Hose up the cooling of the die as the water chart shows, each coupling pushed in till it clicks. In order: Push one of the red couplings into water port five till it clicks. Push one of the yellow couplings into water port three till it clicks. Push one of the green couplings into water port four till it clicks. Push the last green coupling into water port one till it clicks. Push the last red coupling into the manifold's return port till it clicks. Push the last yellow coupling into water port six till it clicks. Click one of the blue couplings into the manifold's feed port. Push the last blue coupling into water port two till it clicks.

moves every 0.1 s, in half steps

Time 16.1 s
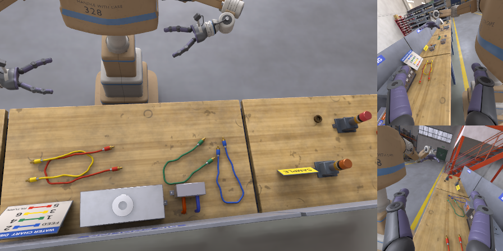C570 R409734373597508521522478405126t500426646i500574647e331727421 L519737420408524471477524594126t500575646i500426647e589751489

R499498503 L499498503
R499502503 L499502503
R500512504e508516493 L499512503e498522489
R500526504e512534488 L499526503e498542485
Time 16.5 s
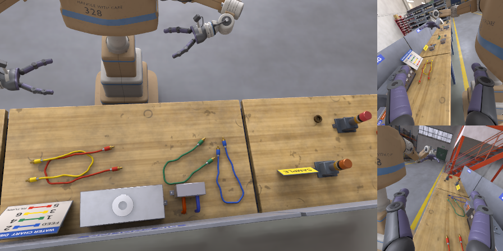C570 R409737373597508521522478405126t500426646i500574647e331728420 L519739420408524471477524594126t500575646i500426647e589753489

R499540503e512544488 L499538503e497552488
R499550503e510548489 L499550503e495556491
R500548504e509546492 L499550503e496554493
R500542504e509542492 L500542504e498546492
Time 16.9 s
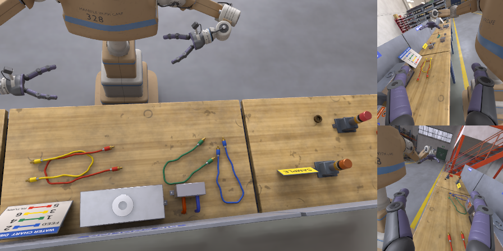C570 R409748373597508521522478405126t500426646i500574647e333739419 L519750420407524471477524594126t500575646i500426647e588765487

R500538504e508540493 L500538504e500542493
R499538503e508540493 L499538503e500542493
R499540503e508542493 L498540504e499546491
R500540504e508542493 L499540503e499546491
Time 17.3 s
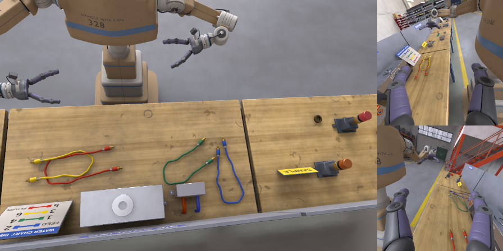C570 R409757373597508521522478405126t500426646i500574647e334748418 L519760421408524471477524594126t500575646i500426647e588776486

R500538504e509540492 L499536503e500542493
R500534504e508538490 L499534503e500540493
R500526504e508536490 L499528503e503538489
R500514504e509522492 L499514503e503524489
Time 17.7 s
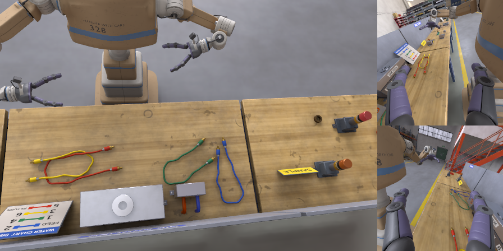C570 R409764373597508521522478405126t500426646i500574647e335757417 L519767420408524471477524594126t500575646i500426647e587785484

Le500508493
hold
R500498504
hold
L499498503
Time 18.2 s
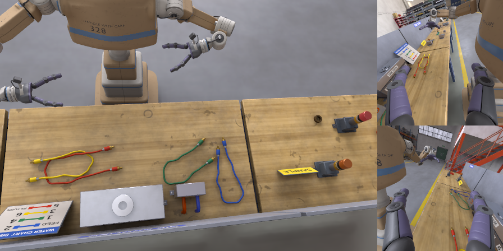C570 R409764373597508521522478405126t500426646i500574647e335758416 L519767420408524471477524594126t500575646i500426647e587787483

B502501502
B508504505
B516508510
B523512516
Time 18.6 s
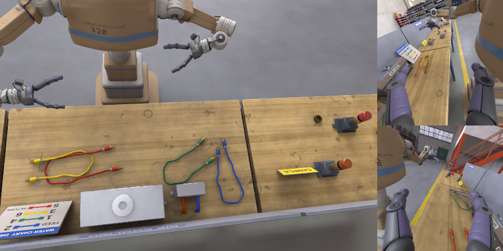C570 R412764370597507523524478405126t500426646i500574647e339758411 L522766419408525469475524594126t500575646i500426647e589786482

B530516521
B535519524
B539521527
B542523529
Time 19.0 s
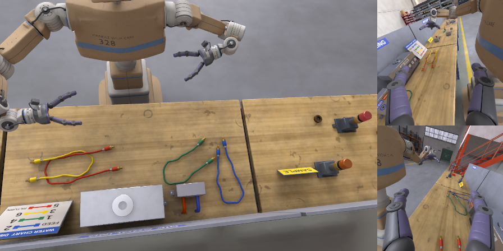C570 R430764352595508530531478407126t500426646i500574647e353758388 L536767409411525463468524592126t500575646i500426647e598786478

B543523530
B543523530
B541522529
B538521526
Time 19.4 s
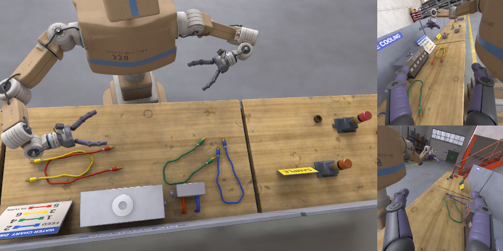C570 R454764333592508538539478411126t500426646i500574647e373758362 L554767399414524455460524589126t500575646i500426647e609787473

B534518523
B527515519
B520511515
B514507510
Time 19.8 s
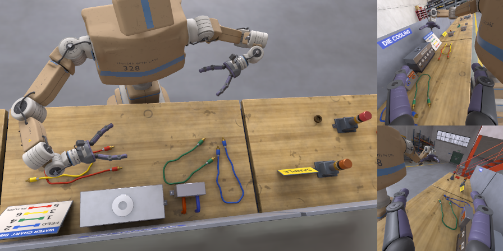C570 R471764321590508544544478413126t500426646i500574647e388758346 L567767394417524450455524586126t500575646i500426647e617787471

B507503504
hold
hold
hold
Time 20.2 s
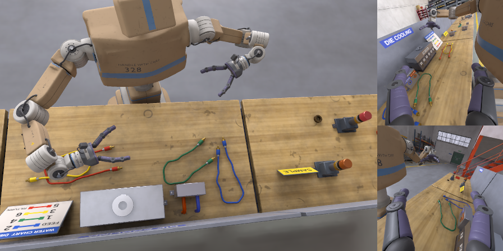C570 R472764320589508544545478413126t500426646i500574647e390758344 L568767393417524449454524586126t500575646i500426647e618787470

hold
hold
hold
hold
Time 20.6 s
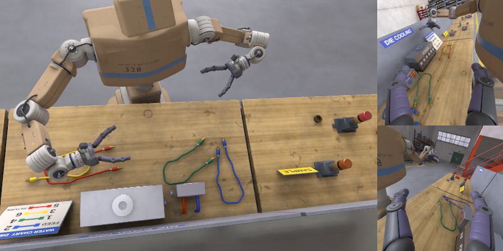C570 R472764320589508544545478413126t500426646i500574647e390758344 L568767393417524449454524586126t500575646i500426647e618787470

R494514501485500498500t500504500i500496500 Lt500496500i500505500
R492532498465498495500t500512500i500488500e487486505 Lt500488500i500512500
R488546495446496495500t500512500 Lt500488500i500512500
R485554495431492494500t500510499i500490499 Lt500490500i500511500
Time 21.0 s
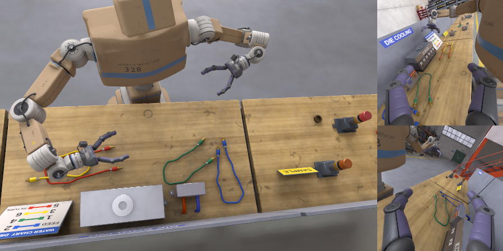C570 R471771319589516543545457422111t500436646i500563647e388756345 L568767393417524449454524586111t500564646i500437647e618787470

R484558493423488495500t500507500i500490500 Lt500493500i500511500
R484558493421486493500t500505500i500489500 Lt500495500i500511500
R484558493423482495500t500505500i500488500 Lt500495500i500511500
R486558492424478496500t500506500i500489500 Lt500494500i500511500
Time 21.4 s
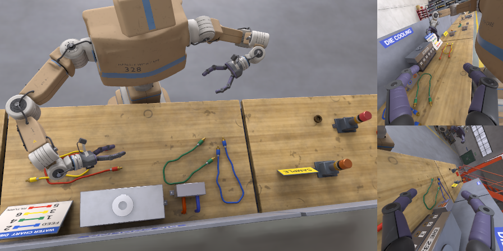C570 R468785317586535538548420464091t500444646i500551647e385752346 L568767393417524449454524586091t500556646i500449647e618787470

R487558494425474498500t500507500i500489500 Lt500493500i500511500
R487558494425472498500t500508500i500488500 Lt500492500i500511500
R487558494426468500500t500508500i500488500 Lt500492500i500512500
R486558492427464502500t500508500i500488500 Lt500492500i500512500
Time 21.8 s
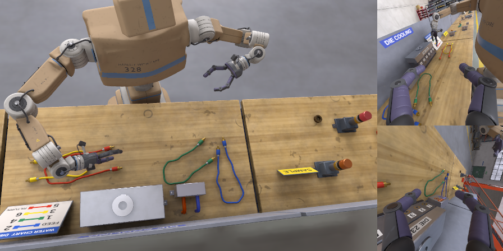C570 R465799315579553531547415523068t500453646i500538647e385749347 L568767393417524449454524586068t500547646i500462647e618787470

R486558492430460504500t500508500i500488500 Lt500492500i500512500
R487558494431458506500t500508500i500489500 Lt500492500i500511500
R487558494434456506500t500511500i500494500 Lt500489500i500506500
R487558494437454507500t500512500i500496500 Lt500488500i500504500
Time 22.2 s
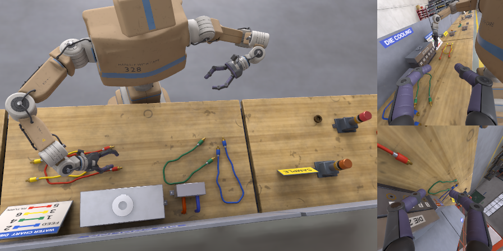C570 R462813312569569523533442575045t500463646i500525647e386746346 L568767393417524449454524586045t500537646i500475647e618787470

R489558493438450509500t500512500 Lt500487500
R490556494442448511500t500503499i500493498 Lt500494498i500511497
R487560494444446512500t500510497i500482494 Lt500496500i500501500
R487564494452448512500t500504499i500495499
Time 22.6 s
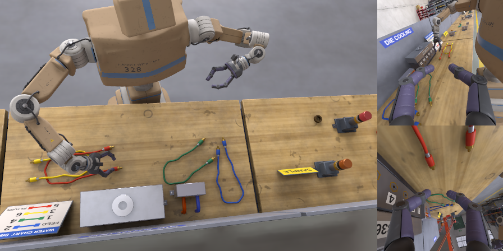C570 R459827310556582514499483599027t500474645i500518645e390745344 L568767393417524449454524586028t500526645i500481646e618787470

R487566494467464510500t500510498i500492497
R487566494481480507500t500498502i500511503 Lt500499500
R491546496
R495524499496498500500
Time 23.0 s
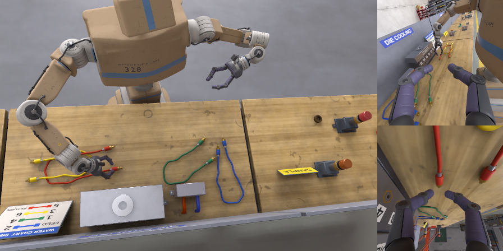C570 R457841308549587510481499598025t500478646i500520646e394750342 L568767393417525449454524586030t500524646i500477647e618787470

R498508501497500499500i500504501
hold
hold
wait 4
R498496504 L498496504
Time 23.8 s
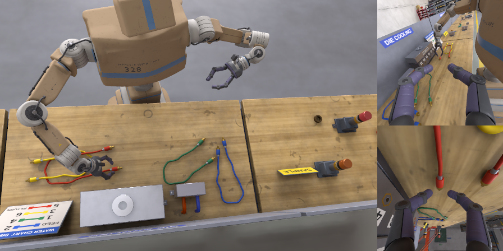C570 R457842308549587509481500598030t500476646i500523646e394751342 L568767393417524449454524586030t500524646i500477647e618787470

R498494504 L496494505
hold
hold
L499498503
R499500503
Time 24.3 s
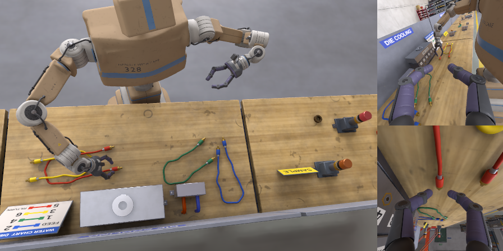C570 R456842308549587509481500598030t500476646i500523646e393750342 L568766393417524449454524586030t500524646i500477647e618787470

R501514502
R505528501500498500500
R507536500
R507536500t500501500i500499500
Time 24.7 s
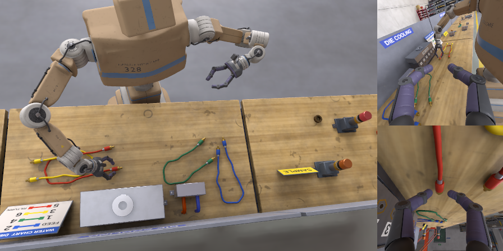C570 R458847308549587510480500598030t500476646i500523646e396754341 L568766393417524449454524586030t500524646i500477647e618787470

R503526501500500500500t500505499i500494499
R501512502t500501500i500499500
R499504503
Rt500499500
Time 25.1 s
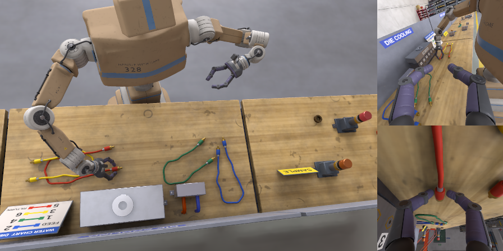C570 R458852308549587510480500598026t500478646i500521646e398757341 L568766393417524449454524586030t500524646i500477647e618787470

hold
Rt500505500i500496500
hold
Rt500505500i500496500
Rt500505500i500496500
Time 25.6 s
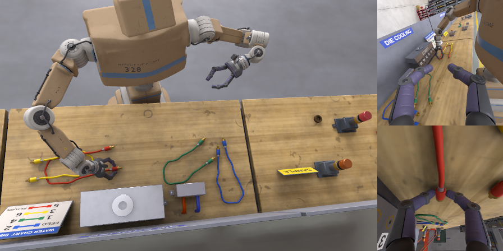C570 R458852308549587510480500598019t500482646i500518646e398757341 L568766393417524449454524586030t500524646i500477647e618787470

Rt500505500i500496500
Rt500505498i500492497
Rt500515492i500476489
Rt500524486i500463479
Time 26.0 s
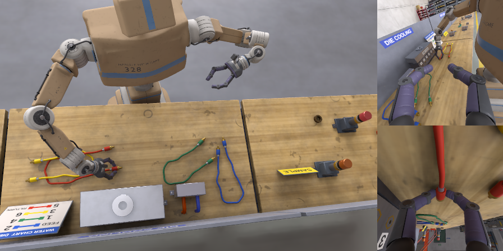C570 R458852308549587510480500598015t500485646i500517646e398757341 L568766393417524449454524586030t500524646i500477647e618787470

Rt500527485i500461477
Ri500461477
hold
hold
R497478502501508502500
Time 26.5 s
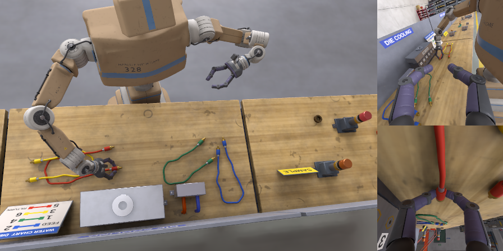C570 R458851308549587510481500598013t500486645i500516646e398757341 L568766393417524449454524586030t500524646i500477647e618787470

R497458502501520506500
R499450503503542512500
R500452504505562516500
R499452503503572517500
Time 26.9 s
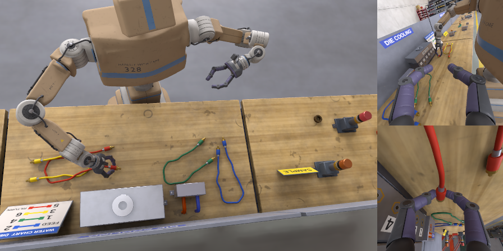C570 R458841308541591495517497598013t500486645i500516646e392751343 L567766393417524449454524586030t500524646i500477647e618787470

R497456499501574513500
R492458498498576508500
R488464495496576505500
R482482490494576501500
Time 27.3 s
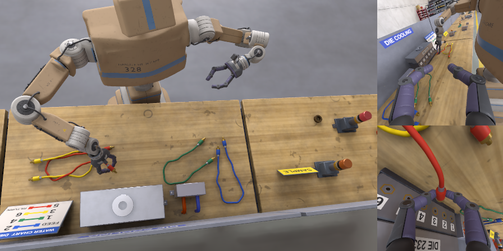C570 R456834306526593473568502574013t500486645i500516646e390747344 L568766393417524449454524586030t500524646i500477647e618787470

R477498481492576498500e520500491
R480512477490576494500e530508484
R485516474486572492500e536516483
R492518470486558492500e538520486
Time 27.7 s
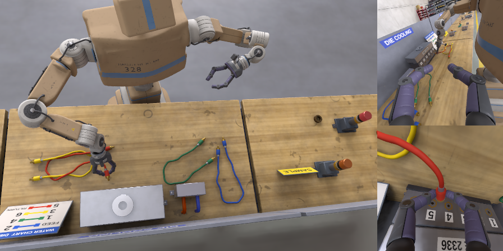C570 R452837300511589455596502527013t500486645i500516646e395749342 L568766393417524449454524586030t500524646i500477647e618786470

R495518468488546491500e535518484
R497512476492526495500e523514488
R498508485e512510493
R498502492
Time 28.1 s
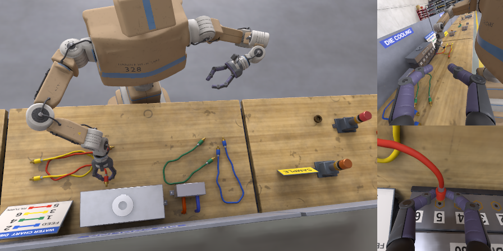C570 R451839295505586450599501512013t500486645i500516646e400752340 L568766393417524449454524586030t500524646i500477647e618787470

hold
hold
hold
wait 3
R500498493502502499500
